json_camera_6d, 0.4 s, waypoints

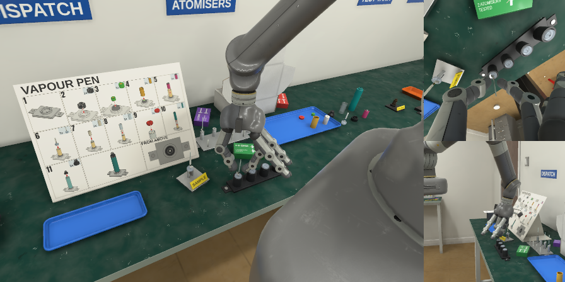R 76 64 696, 0 91 42, 97 11 -23, 11, tips 0 -19 176, 30 124 157, 0 16 178, -30 122 159. Camera 1354, 6 -79 -61
{"arm": {"position": [0.076, 0.064, 0.696], "rotation": [0.257, -0.407, 0.877, 0.966, 0.111, -0.232], "gripper": 0.011, "thumb": [0.000, -0.019, 0.176], "index": [0.030, 0.124, 0.157], "middle": [0.000, 0.016, 0.178], "ring": [-0.030, 0.122, 0.159]}}

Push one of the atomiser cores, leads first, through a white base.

{"arm": {"position": [0.075, 0.066, 0.695], "rotation": [0.257, -0.406, 0.877, 0.966, 0.112, -0.231], "gripper": 0.011, "thumb": [0.000, -0.019, 0.176], "index": [0.030, 0.125, 0.157], "middle": [0.000, 0.016, 0.178], "ring": [-0.030, 0.126, 0.156]}}
